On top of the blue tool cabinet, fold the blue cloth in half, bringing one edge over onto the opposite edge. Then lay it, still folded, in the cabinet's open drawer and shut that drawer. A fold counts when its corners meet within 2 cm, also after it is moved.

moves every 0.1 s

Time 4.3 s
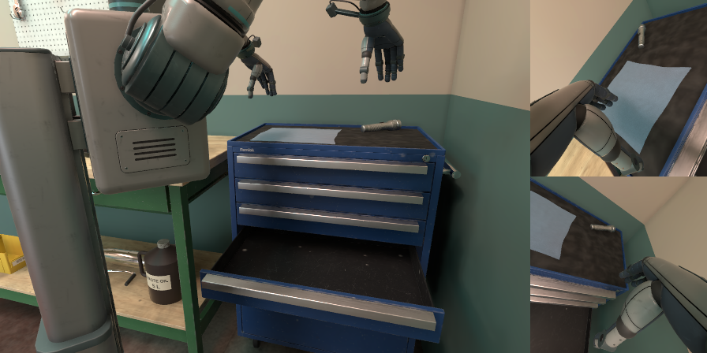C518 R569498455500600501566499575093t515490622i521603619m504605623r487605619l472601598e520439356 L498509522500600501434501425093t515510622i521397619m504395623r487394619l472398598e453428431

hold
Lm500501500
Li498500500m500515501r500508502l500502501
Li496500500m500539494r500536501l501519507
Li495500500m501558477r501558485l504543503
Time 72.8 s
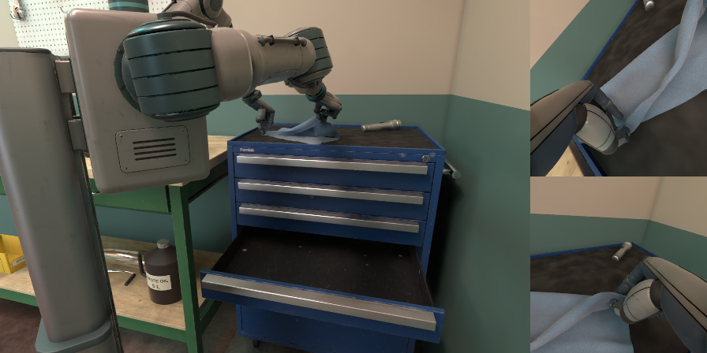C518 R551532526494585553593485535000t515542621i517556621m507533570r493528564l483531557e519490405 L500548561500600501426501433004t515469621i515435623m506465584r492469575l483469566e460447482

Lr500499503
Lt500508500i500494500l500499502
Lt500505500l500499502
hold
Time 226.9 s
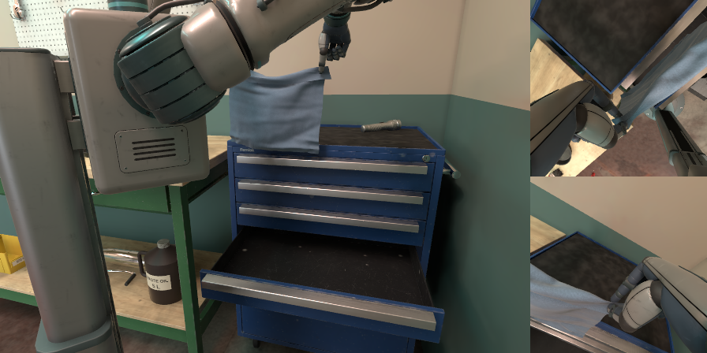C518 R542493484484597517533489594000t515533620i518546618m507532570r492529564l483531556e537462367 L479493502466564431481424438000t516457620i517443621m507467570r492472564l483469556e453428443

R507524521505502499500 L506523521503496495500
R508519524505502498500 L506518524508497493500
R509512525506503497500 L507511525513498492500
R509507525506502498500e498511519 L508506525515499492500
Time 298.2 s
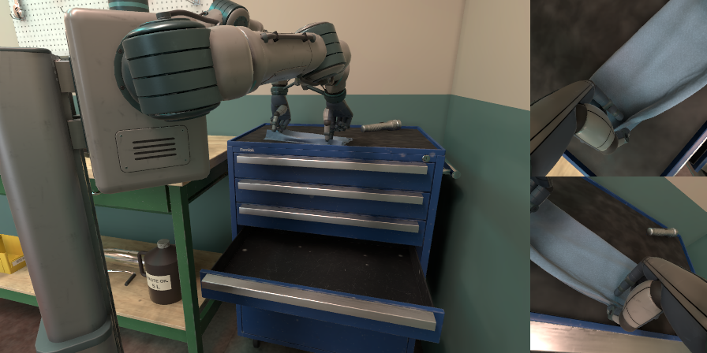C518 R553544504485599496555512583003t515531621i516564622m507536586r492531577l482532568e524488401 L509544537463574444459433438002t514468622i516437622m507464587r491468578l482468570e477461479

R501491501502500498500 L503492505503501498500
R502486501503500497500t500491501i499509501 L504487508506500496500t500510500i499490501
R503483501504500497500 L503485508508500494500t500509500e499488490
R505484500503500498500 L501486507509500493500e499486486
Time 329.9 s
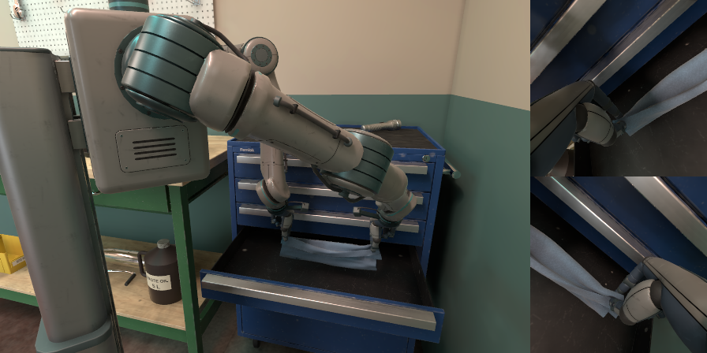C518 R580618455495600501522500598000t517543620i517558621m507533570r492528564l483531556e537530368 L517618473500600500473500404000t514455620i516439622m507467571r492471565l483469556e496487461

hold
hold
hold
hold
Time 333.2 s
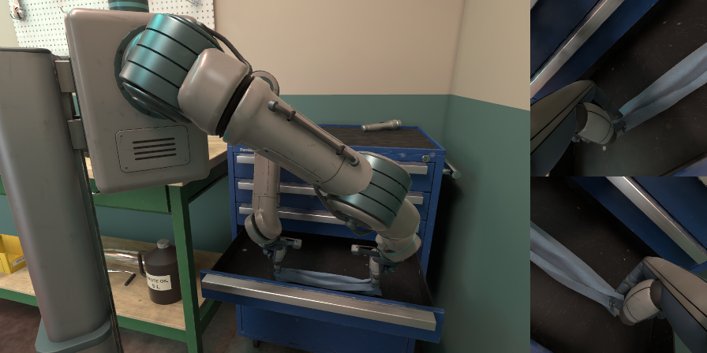C518 R575634435495600501522500598000t517543620i517558621m507533570r492528564l483531556e537535352 L510634453500600501473501404000t514455620i516439622m507467571r492471565l483469556e496507458

R499510495 L498509496499500501500
R499509497 L499508497
R499509499 L500508499
R500508501 L500508500
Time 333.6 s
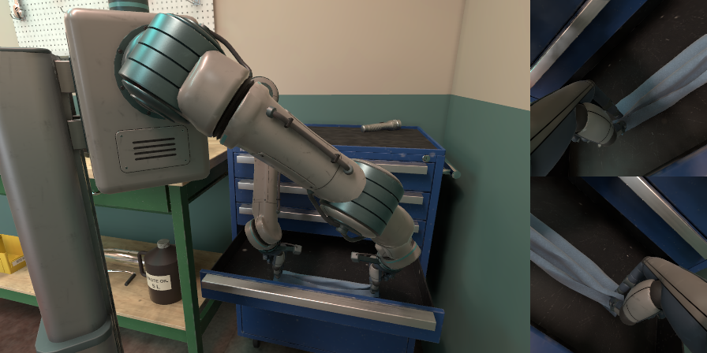C518 R575638434495600502522499598000t517543620i517558621m507533570r492528564l483531556e535538353 L510638452499600500473500404000t514455620i516439622m507467571r492471565l483469556e496511457

R501508502 L500508501
R501508503 L501508502
R501507503 L502507504
R501507504 L502507505
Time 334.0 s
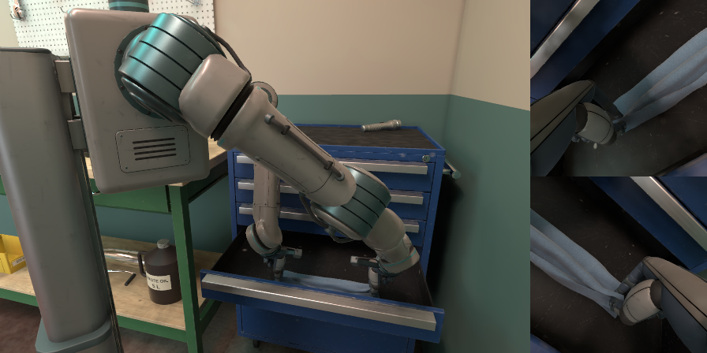C518 R575641435495600502522500598000t517543620i517558621m507533570r492528564l483531556e532541357 L510641453499600500473500404000t514455620i516439622m507467571r492471565l483469556e495514457

R502506505 L501506504
R501505504 L502505504
R500503503
L500501501
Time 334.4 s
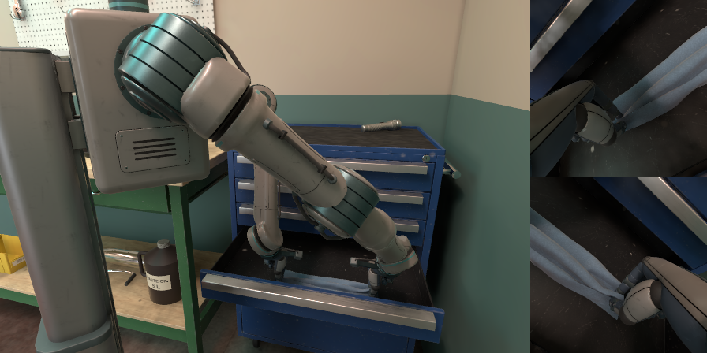C518 R575643437495600502522500598000t517543620i517558621m507533570r492528564l483531556e530543361 L511643454499600500473500404000t514455620i516439622m507467571r492471565l483469556e495515458

hold
hold
R500497497 L499498497500500499500
R499495494 L498495494
R499494492 L497494493
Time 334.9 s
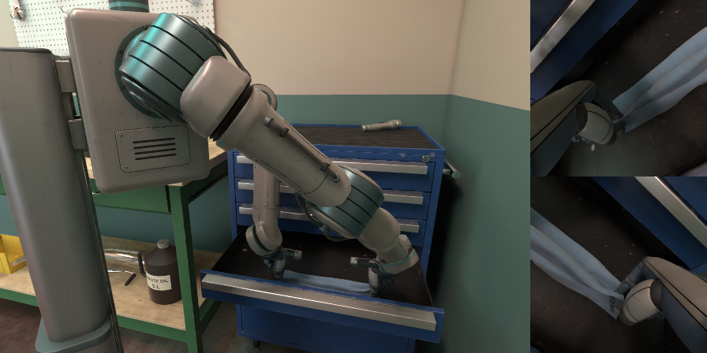C518 R575642435495600502522500598000t517543620i517558621m507533570r492528564l483531556e531542358 L511642453500600500473500404000t514455620i516439622m507467571r492471565l483469556e495515457

R498494492e505497485 L497494493
R498494492e504497485 L498494493
R498495493e504496487 L497495493e500499502
R499497496e503497493
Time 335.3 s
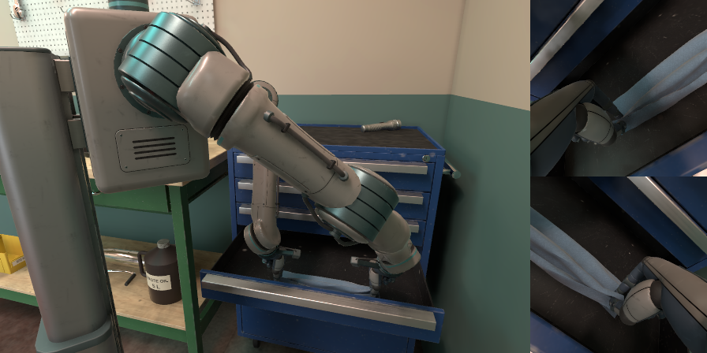C518 R574640432495600502522499598000t517543620i517558621m507533570r492528564l483531556e533540352 L510639450500600500473500404000t514455620i516439622m507467571r492471565l483469556e495513457

Re501499498
hold
hold
L500499500498500501500
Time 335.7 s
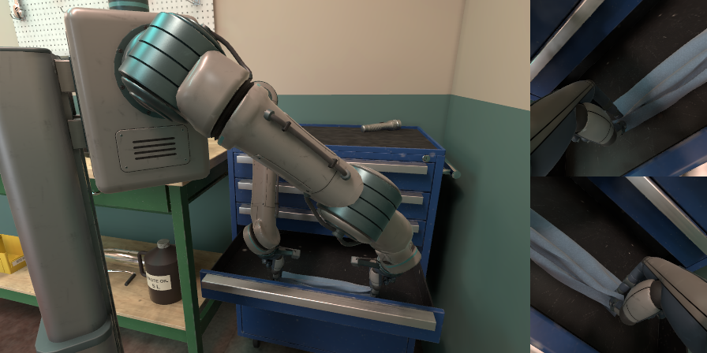C518 R574639432495600502522499598000t517543620i517558621m507533570r492528564l483531556e534540352 L509639450500600500473500404000t514455620i516439622m507467571r492471565l483469556e495513457

L501499501494500502500
R500499500 L501499502490500503500
R500498501499500500500 L501499502487500504500
L502498503485500505500
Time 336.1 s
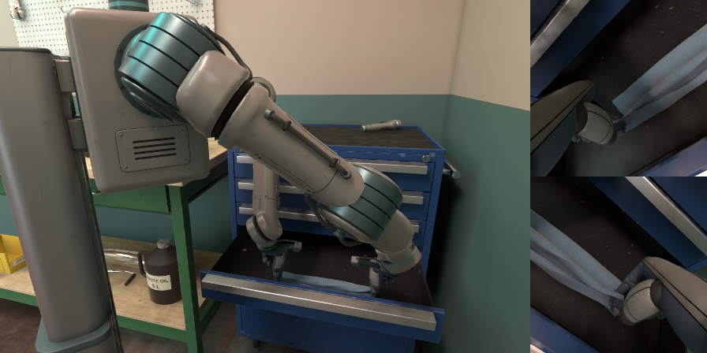C518 R574639432495600501522500598000t517543620i517558621m507533570r492528564l483531556e534539352 L510639450497599487473486405000t514455620i516439622m507467571r492471565l483469556e493510465

R500498501 L501498503483500506500
L501498503482500506500
R501498501 L502498502482500505500
L502499503484500505500
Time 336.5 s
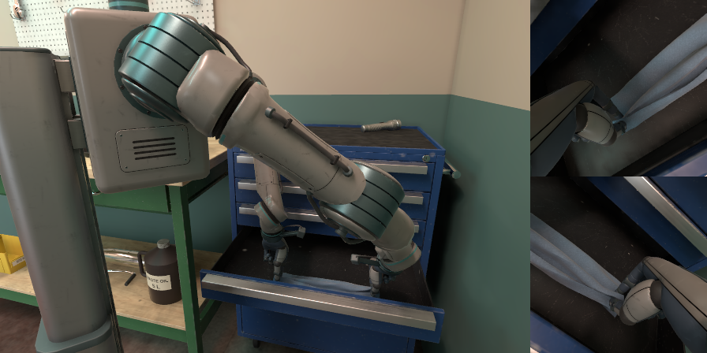C518 R574638432495600501522500598000t517543620i517558621m507533570r492528564l483531556e534539352 L509638450489592462475461412000t514455621i516440622m507467571r492471565l483469556e487508478

L502500503485500505500
L501501502488500504500
R500502501 L501502501492500502500
R500505501 L501505501496500501500
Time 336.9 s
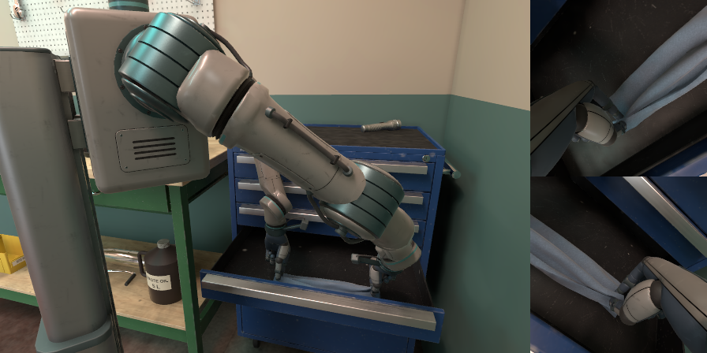C518 R574638432495600501522500598000t517543620i517558621m507533570r492528564l483531556e534539352 L510638451485583446477444420000t514455621i516440622m507467571r492471565l483469556e483508484

R500507502 L500507502500500500500
R501507502 L500507502505500498500
R501507503 L500506502509500497500
R501506503 L500505501513500496500
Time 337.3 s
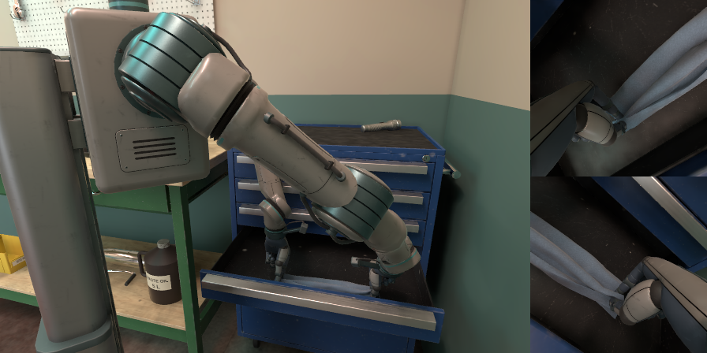C518 R575641433495600501522500598000t517543620i517558621m507533570r492528564l483531556e532541356 L510641452486586451476450417000t514455621i516440622m507467571r492471565l483469556e484510482

R501506503 L499505501516500495500
R501504503 L499504500517500495500
R500503502 L499503500518500495500
R500502502 L500502500518500494500
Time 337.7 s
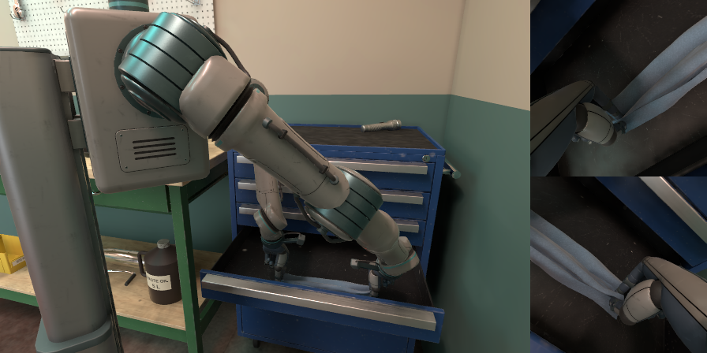C518 R575643434495600501522500598000t517543620i517558621m507533570r492528564l483531556e530543359 L510643453492596474474473407000t514455621i516440622m507467571r492471565l483469556e490512472

R501502501 L500502499517500494500
R501502501 L499502499515500495500
R501502501 L499502500512500496500
L500502500508500498500
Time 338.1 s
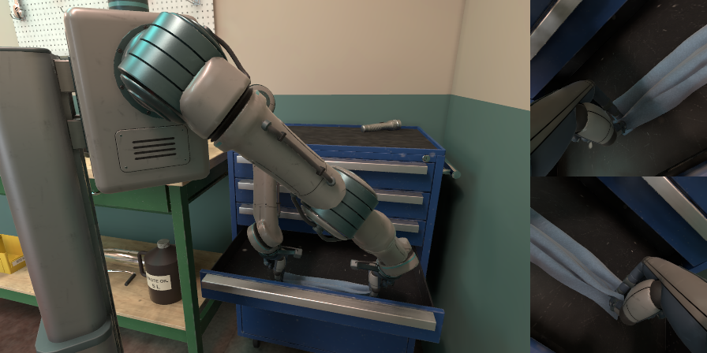C518 R575644435495600501522500598000t517543620i517558621m507533570r492528564l483531556e529543361 L511644453499600496473496404000t514455621i516439622m507467571r492471565l483469556e494516460

R500501501 L500501500505500499500
L500501500
hold
hold
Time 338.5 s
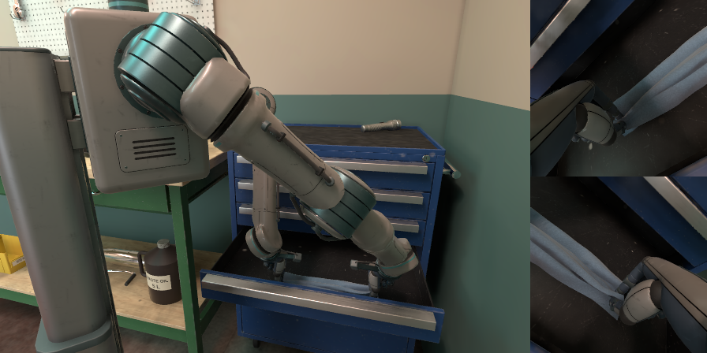C518 R575644435495600501522500598000t517543620i517558621m507533570r492528564l483531556e529543362 L511644453500600500473500404000t514455621i516440622m506467571r492471565l483469556e494517458

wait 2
R501499500 L500499500
R501492502 L500493502
R501484504 L501486504
R501480506 L501481506
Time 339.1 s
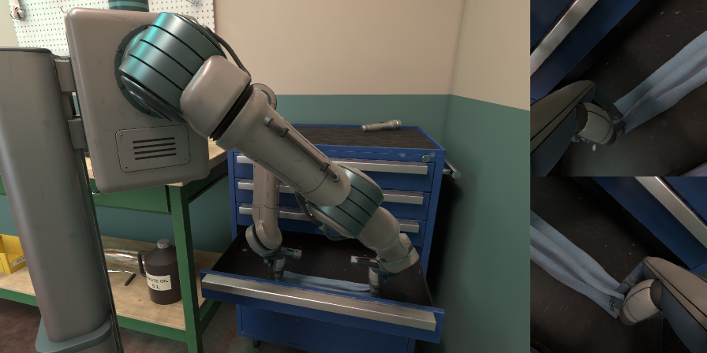C518 R575641436495600501522500598000t517543620i517558621m507533570r492528564l483531556e531541359 L511641454500600500473500404000t514455621i516440622m506467571r492471565l483469556e495514459

R501479507 L501480508
R500478511502500500500e510489492 L500479512502500500500
R499478515503500500500e507492494 L499478516504500499500
R499478519504501500500 L499478519504500499500
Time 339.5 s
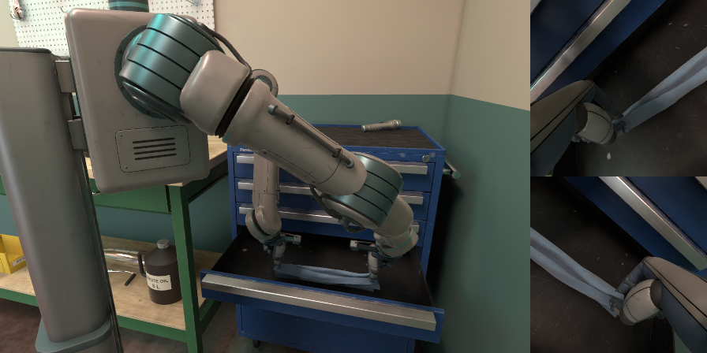C518 R575632441495600503522498598000t517543620i517558621m507533570r492528564l483531556e536536356 L510632459501600503473503404000t514455621i516440622m506467571r492471565l483469556e496505461

R499479522504501499500 L499480522504500499500
R499484523504500499500 L499485524504500499500
R498490525504500499500 L499490525504500499500
R498495525504500499500 L498495525504500499500
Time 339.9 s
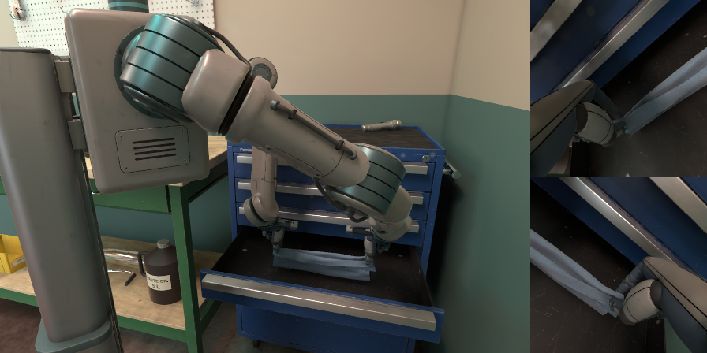C518 R574625451496600509523492597000t517543620i517558621m507533570r492528564l483531556e537534359 L510625469502600508473509404000t514455621i516440622m506467571r492471565l483469556e495498465

R499498525504500499500 L499498525504500499500
R499501522503500499500 L499501522503500499500
R499504519503500499500 L499504518502500499500
R499509510 L498509510
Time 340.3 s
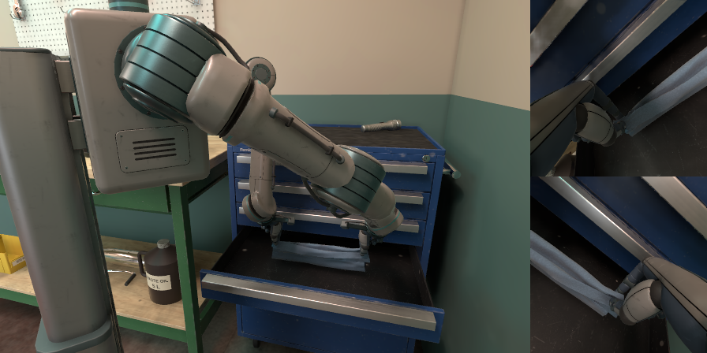C518 R574625461497599514523487597000t517543620i517558621m507533570r492528564l483531556e533537368 L509625479503599513473513405000t514455621i516440622m506467571r492471565l483469556e494499467

R499514501 L499513501
R499515495499500500500 L499515495500500500500
R498515492498500500500 L498515492499500500500
R496515489497500500500 L496514489497500501500
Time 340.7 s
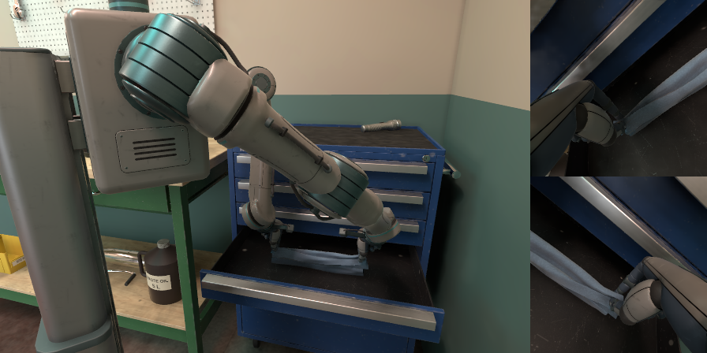C518 R573631459497599513522488597000t517543620i517558621m507533570r492528564l483531556e528540371 L508631478503599512473513405000t514455621i516440622m506467571r492471565l483469556e494505466

R496513487496500501500 L496513487496500501500
R496512486496500501500 L495512486496500501500
R496510485496500501500 L495510485496500501500
R495508485497500501500 L495508485497500501500
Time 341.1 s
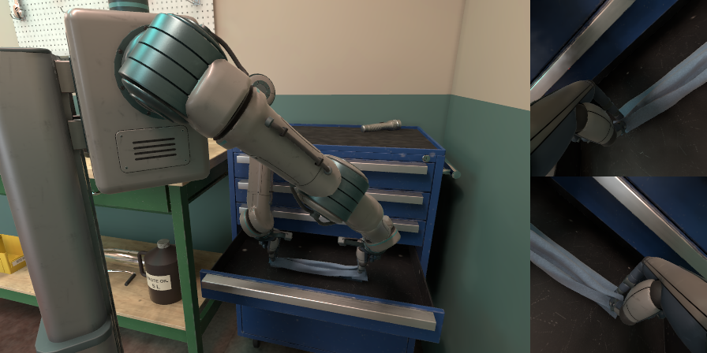C518 R571636453496600507523494597000t517543620i517558621m507533570r492528564l483531556e529541369 L506636471502600507473507404000t514455621i516440622m506467571r492471565l483469556e494509466

R495506485497500501500 L495506485497500501500
R495505485497500501500 L495505484497500501500
R496504484497500501500e504500485 L495504484497500501500
R496504485497500501500e503500486 L495504486497500501500
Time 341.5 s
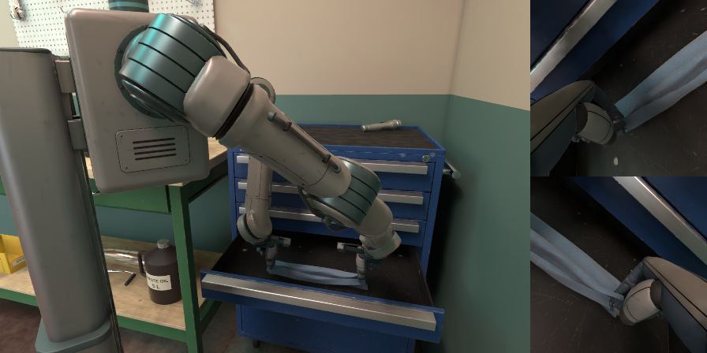C518 R569638446495600503523498597000t517543620i517558621m507533570r492528564l483531556e531540363 L505639464501600502473502404000t514455621i516440622m506467571r492471565l483469556e494511464

R496503488e504498489 L495503488498500501500
R498501494499499500500 L497502493
hold
R499500500
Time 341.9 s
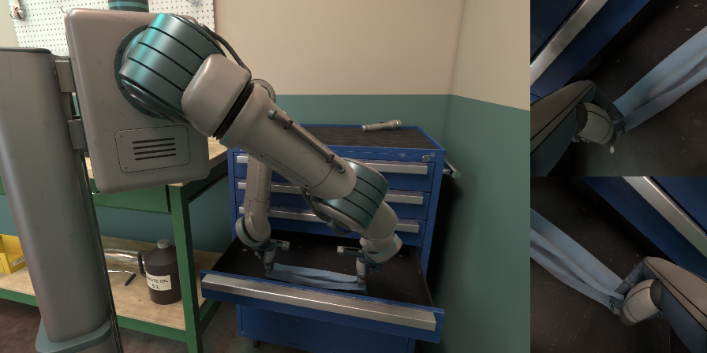C518 R568639443495600501522500598000t517543620i517558621m507533570r492528564l483531556e532540360 L503640461500600501473501404000t514455621i516440622m506467571r492471565l483469556e494512463

hold
hold
hold
R501500500499500501500 L500499501497500501500
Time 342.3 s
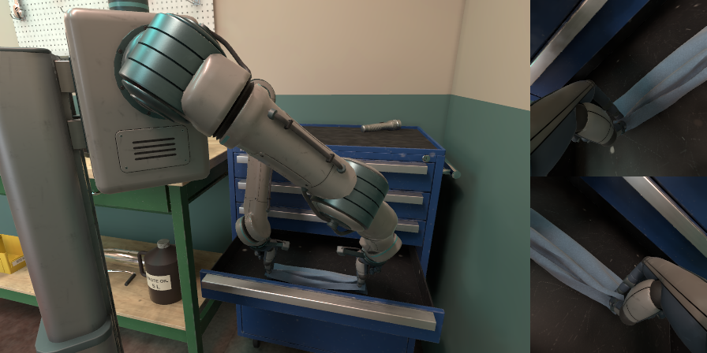C518 R568639443495600501522501598000t517543620i517558621m507533570r492528564l483531556e533540360 L503640461500600500473500404000t514455621i516440622m506467571r492471565l483469556e494512463

R501500501497500501500 L500499501494500502500
R500499502496500501500 L501499502490500503500
R500498501494500501500 L501499502487500504500
R501498501493500502500 L501498503485500505500
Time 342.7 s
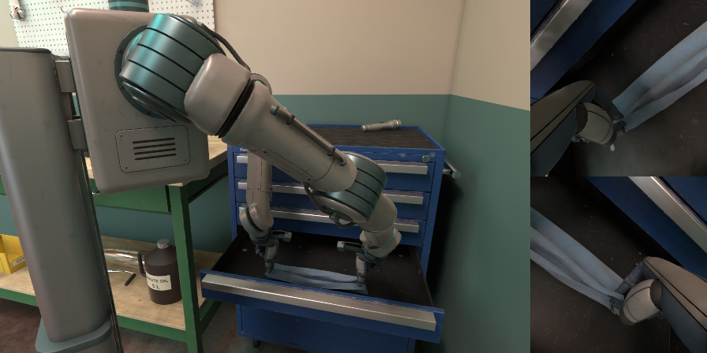C518 R568639443493600493522508597000t517543620i517558621m507533570r492528564l483531556e533538363 L503639461495599484473484405000t514455621i516440622m506467571r492471565l483469556e491508471

R501498502493499502500 L501498503484500505500
R501498502493499502500 L502497503483499505500
R500499502492499502500 L502498503483499505500
R500499502492500502500 L502499503484500505500
